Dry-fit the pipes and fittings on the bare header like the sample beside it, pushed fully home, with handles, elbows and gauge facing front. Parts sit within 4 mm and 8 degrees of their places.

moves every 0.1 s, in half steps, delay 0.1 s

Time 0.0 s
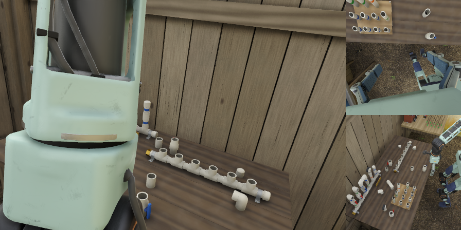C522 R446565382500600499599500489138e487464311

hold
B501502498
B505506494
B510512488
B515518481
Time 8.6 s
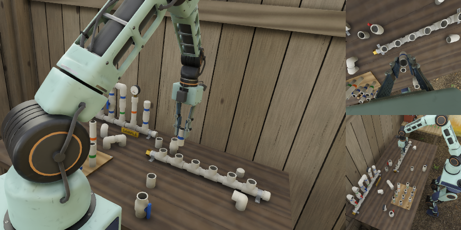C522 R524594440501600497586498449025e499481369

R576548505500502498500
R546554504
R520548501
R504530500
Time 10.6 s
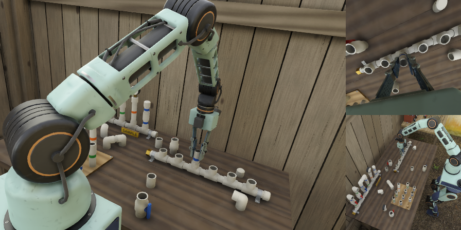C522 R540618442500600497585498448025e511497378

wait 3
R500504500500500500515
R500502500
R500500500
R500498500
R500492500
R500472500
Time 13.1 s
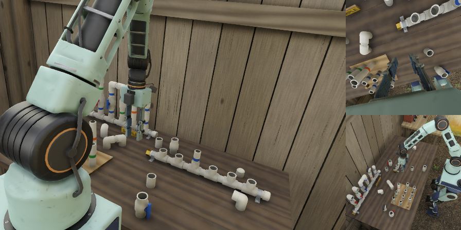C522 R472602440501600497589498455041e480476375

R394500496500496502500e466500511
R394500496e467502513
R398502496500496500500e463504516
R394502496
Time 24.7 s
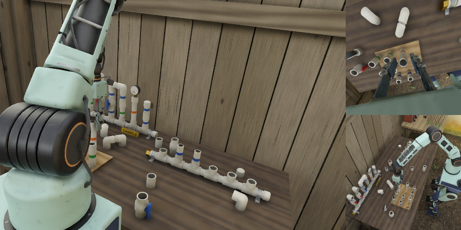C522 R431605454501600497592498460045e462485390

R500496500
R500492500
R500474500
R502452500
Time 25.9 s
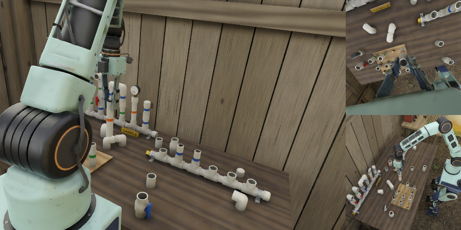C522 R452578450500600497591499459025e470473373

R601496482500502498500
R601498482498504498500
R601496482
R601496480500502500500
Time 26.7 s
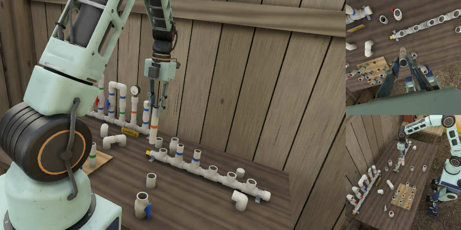C522 R497576441500600497589499454025e482471364

R603496480500504498500
R603496480e542512494
R601498482500502500500
R603498480500502500500
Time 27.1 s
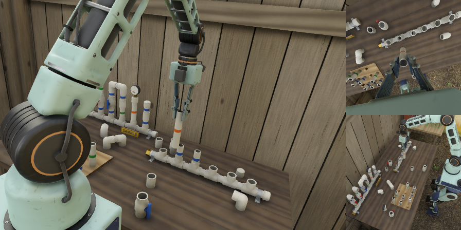C522 R519575437500600497588499452025e490473362

R601496480500504498500
R601494482
R601496482500502498500
R601498482500504500500
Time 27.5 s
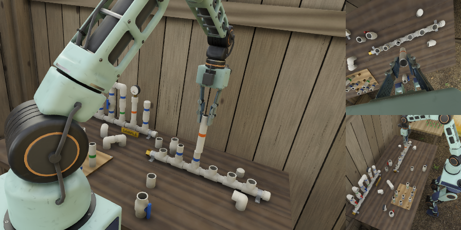C522 R542575432500600497587499451025e499477363

R601502480
R597512482502502498500
R585530484
R568548487500502498500
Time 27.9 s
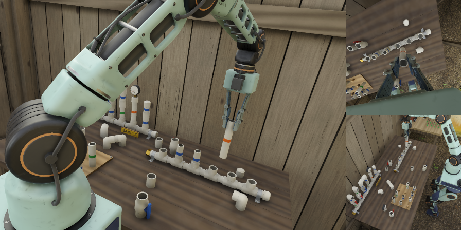C522 R564575428499600497586499449025e510485364

R540552492
R516542497
R502526500
R500514500
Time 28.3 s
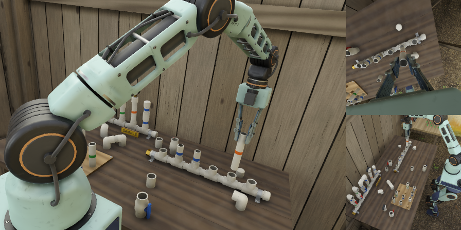C522 R574586426500600497585499448025e516492366

R500506500
hold
hold
R500500506
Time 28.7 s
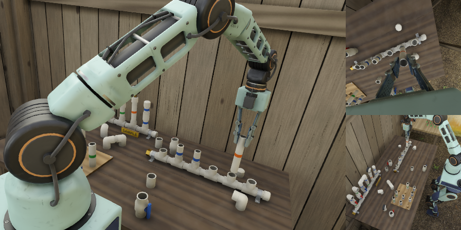C522 R574588426500600497585498448025e517492366

R498502512
R498514508
R500528502
R500532500
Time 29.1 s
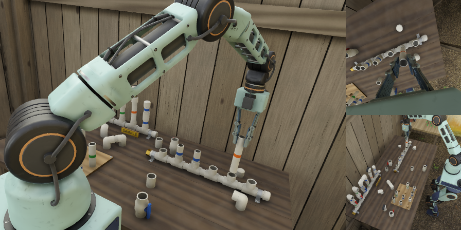C522 R574590428500600497585498448025e517494367

R500528500
R500526502
R500526500
R500522500
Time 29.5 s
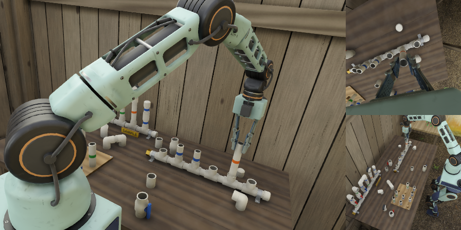C522 R574596428500600497585498448025e518496368

R500514500
hold
hold
R500506500
R500504500500500500515
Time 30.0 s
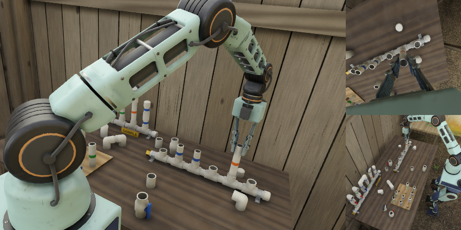C522 R574598428500600497585498448025e519497369

R500502500
R500498500
R500492500
R500490500
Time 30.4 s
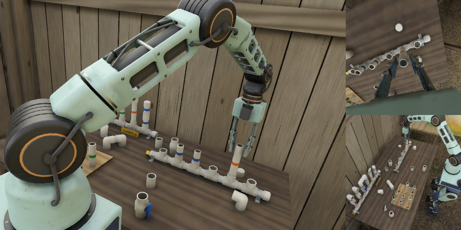C522 R574598428500600497585498448041e519496369

R500472500
R498452500
R488444494500498500500
R473452485498496502500e483468477
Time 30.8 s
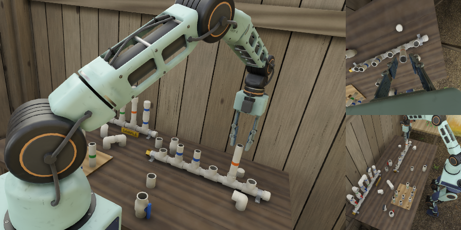C522 R574590428500600498586498448041e517494368

R449474470498488502500
R426494455498480502506
R412510450496472502500
R408518448494466504513
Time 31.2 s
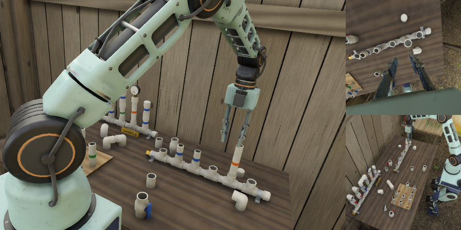C522 R561586420500600496591499459045e511484361

R410524448494466504500
R410524448494466502508
R408522448494466502500
R408522448494466504500
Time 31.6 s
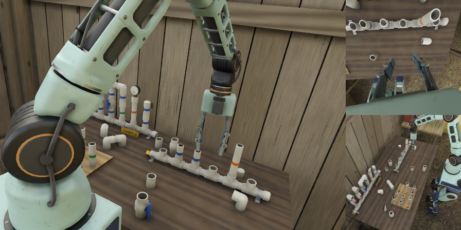C522 R541591409500600493599499484060e500474354

R410522448494466502500
R408524448494466502500
R408522448494466502500
R412522450494466502500
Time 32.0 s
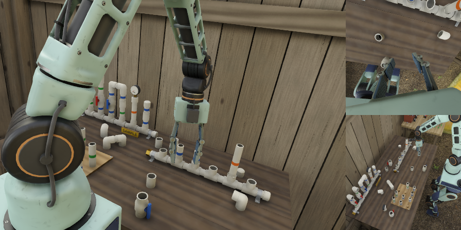C522 R520596397502599489600499510060e490467348

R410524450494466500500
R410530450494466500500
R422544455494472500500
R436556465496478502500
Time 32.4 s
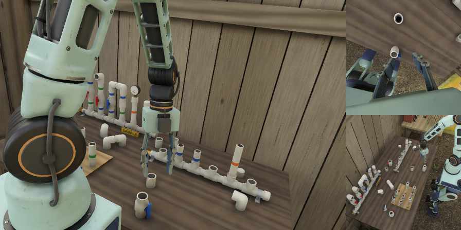C522 R501602386506599486594500535060e479463345

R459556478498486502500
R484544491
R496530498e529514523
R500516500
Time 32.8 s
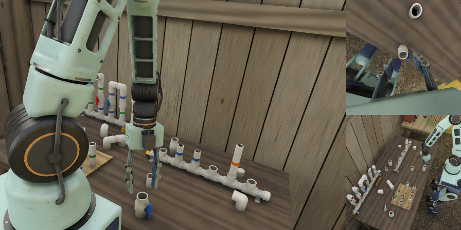C522 R493613382506599485590501543060e482466351

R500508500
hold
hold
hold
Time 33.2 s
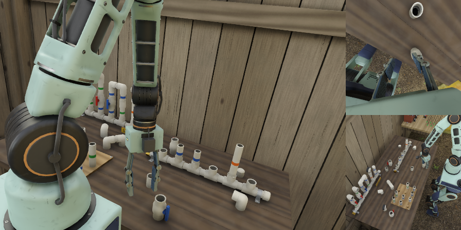C522 R493615382506599485590501543060e485467353

hold
hold
R512486500
R528476497504500502500
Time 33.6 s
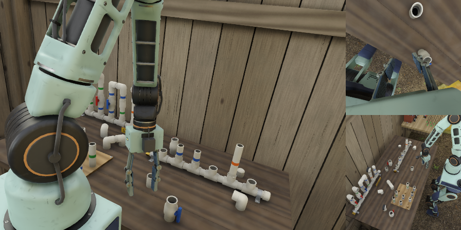C522 R494614382506599485590501543060e485467353

R556476494508498504500
R580484493512498506500
R590494494514498505500
R586504494514498503500
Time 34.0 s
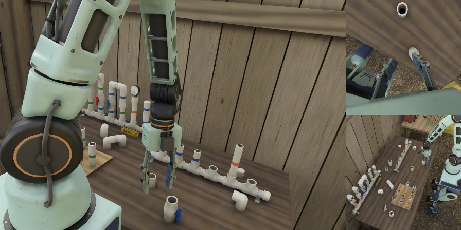C522 R507610381503600493590501544060e486465345

R558514496508498502500
R530518497
R512516502
R502512500502500498500
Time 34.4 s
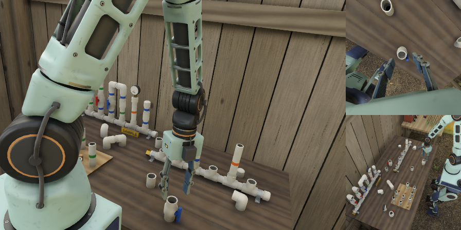C522 R518613380501600498589500545060e494468341

hold
R498502500500500500500
R500500502
hold
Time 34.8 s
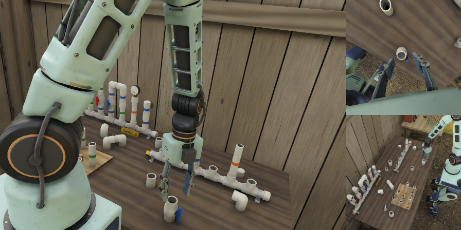C522 R518614380501600499589500545060e495468342

R498500500
R492500502
R488504504500498500500
R492522504
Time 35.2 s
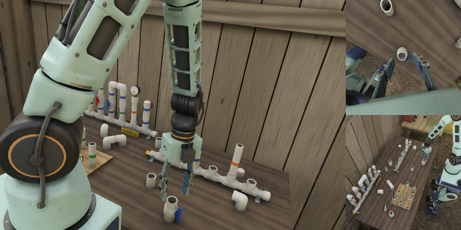C522 R517614380501600498589500545060e495468343

R498544502
R500564500
R500572500
R500554500
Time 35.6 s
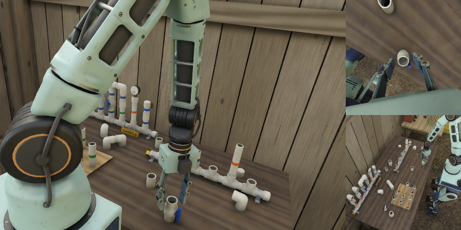C522 R516625381501600498589500545060e501473349

R500532500500500498469
hold
R500500500
R500494500
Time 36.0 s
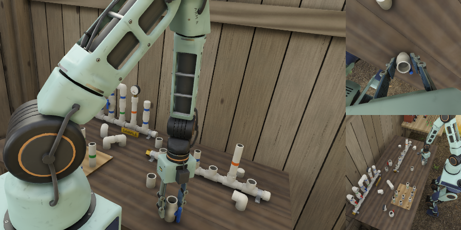C522 R517631381502600498589499545042e504478357

R500492500
R500476502500502500500
R502456506500506500500
R509444520502516500500
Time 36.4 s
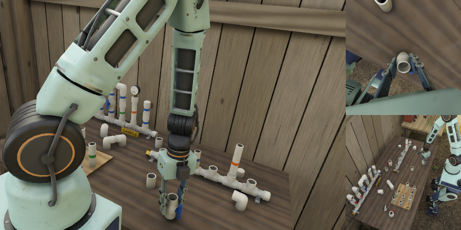C522 R517627381502600498590499544040e503476355

R513442535502526500500
R516454545500532502500
R518466549500534502500
R520474549500534500500
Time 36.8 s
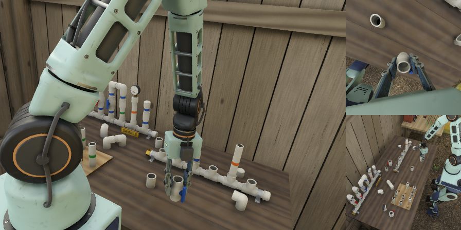C522 R520616389501600498597499525040e498471349

R520476551502536500500
R520478553502536500500
R520480553500534498500
R518480553500534498500
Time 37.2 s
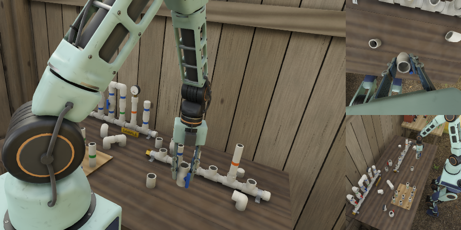C522 R524611401501600498600499498040e497472353

R518478551502534500500
R520478553502534500500e507512518
R520480553502534500500
R520480553500534498500
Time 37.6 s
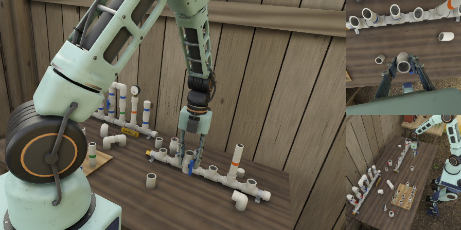C522 R528606412501600498596499472040e498474358

R520478553500534498500
R518480551502534500500
R520480551502534500500
R520478551502534500500
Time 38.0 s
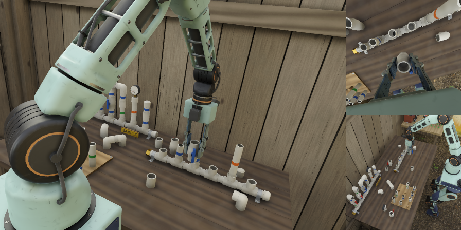C522 R533602424501600498585499447040e498477364

R520480553500534498500
R522482559500532498500
R523484563502528498500
R518496547502518500500
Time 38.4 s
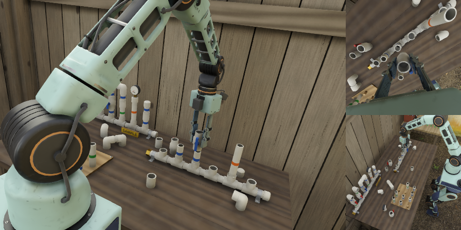C522 R538597437501600498569498428040e499482371

R513508529
R507512516
R500510504
R498506500
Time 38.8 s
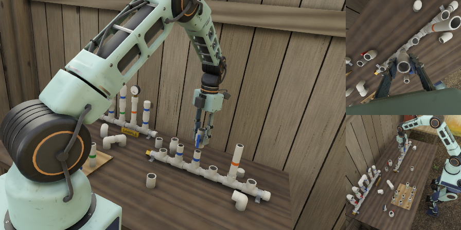C522 R540599443501600498565498424040e501487376

R500502500
hold
R500500500500502500500
hold
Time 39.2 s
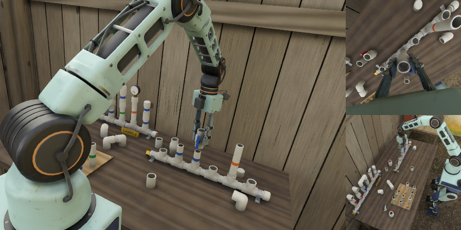C522 R540599443501600499565498424040e501487376

hold
R500512500498500502500
R500524500498500504500
R500530500
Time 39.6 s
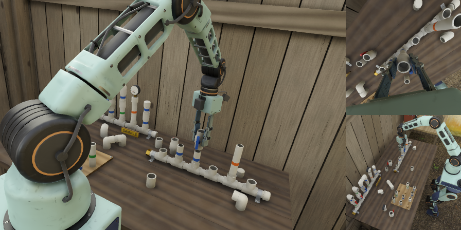C522 R540601443500600498564498424040e502488377

R498528500
R498526500
R500526500
R502522498
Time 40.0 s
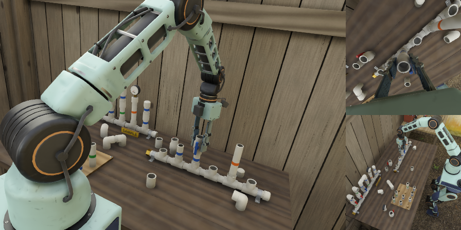C522 R540607443499600498564499424040e503491379

R500514498
R500506500
hold
hold
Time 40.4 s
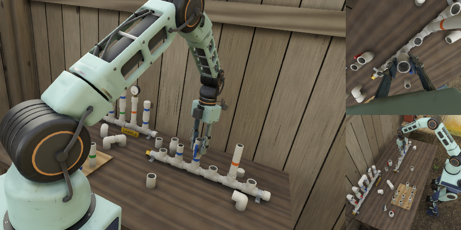C522 R540610443499600498564499423040e504492380

R500504500
R500504500500500500516
R500502500
R500498500
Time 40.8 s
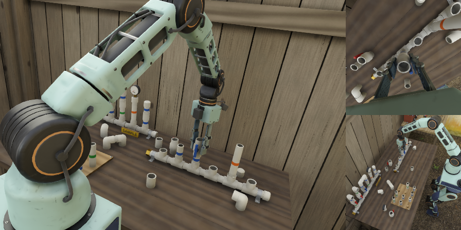C522 R540610443499600498564499424046e504492380

R500494500
R500490500
R500474500
R500452500
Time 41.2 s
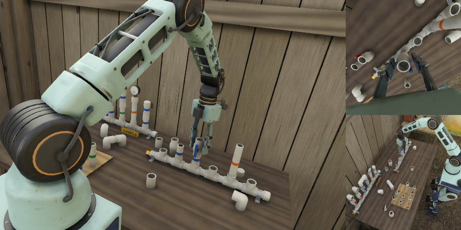C522 R540608443499600498564499424056e504492379

R498432500
R492422502
R466440503498498500500
R436460509e471472487
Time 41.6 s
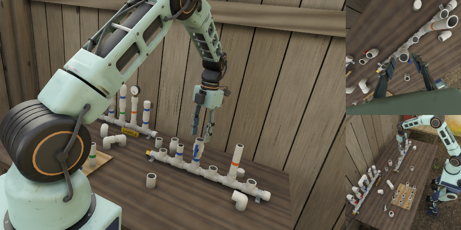C522 R538593443499600498564499424056e500486376

R412484514500498500500
R402498514500496500496
R399506516500494500500
R397508516500494500495
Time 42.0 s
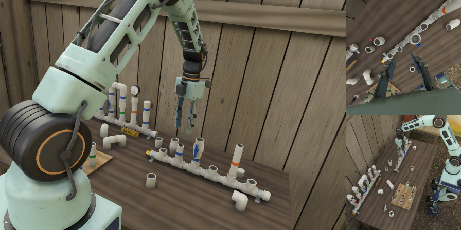C522 R519590446500600498567499425052e493480374

R398508514500496502500
R398510514500496502496
R397510516500494500500
R394508514500494500497
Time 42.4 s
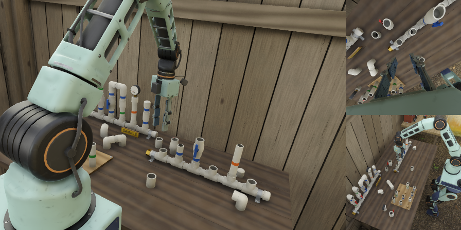C522 R496592449500600498569499428045e484478376

R394508514500496502500
R398508514500496502500
R397510516498494500500
R396508514500494500500
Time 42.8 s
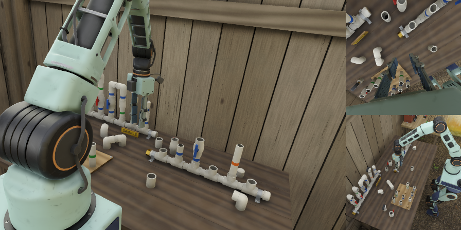C522 R474594452500600498572498431042e475477379

R394508514500496502500
R398508514500496502500
R395510516500494500500
R397508516500494500500e465518523
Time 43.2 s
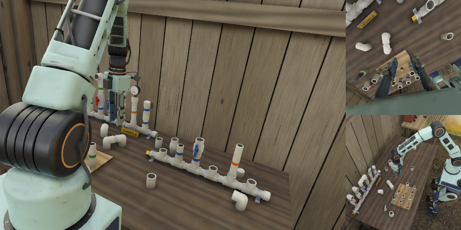C522 R450596456500600497575498433042e466479384

R396508514500494502500
R400510514500496502500
R402516514502496500500
R412522514
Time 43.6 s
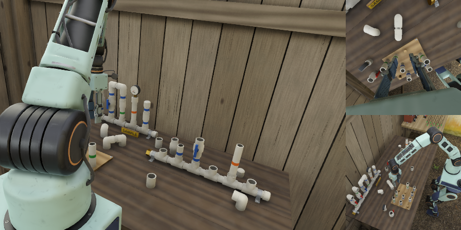C522 R428598459500600497577498436042e457484389

R438528509
R468532505
R490524502500500502500
R498516500
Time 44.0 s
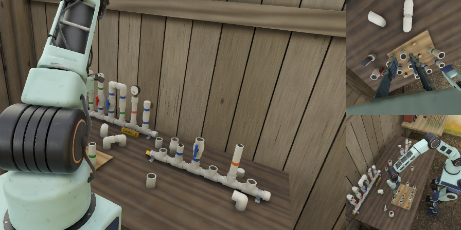C522 R416605461501600497578498437042e450490394

hold
hold
hold
R500516498500498500500
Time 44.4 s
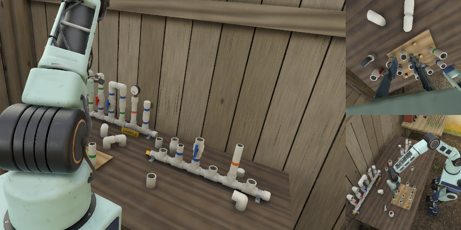C522 R416606461500600497578498437042e450491395

R500532496
R500546496
R500550498
R500540500
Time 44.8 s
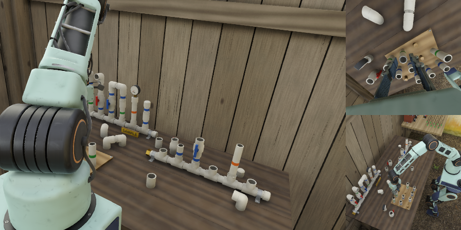C522 R416613460500600497578498438042e449493397

R498522500502500500472
hold
R500498500
R500496500
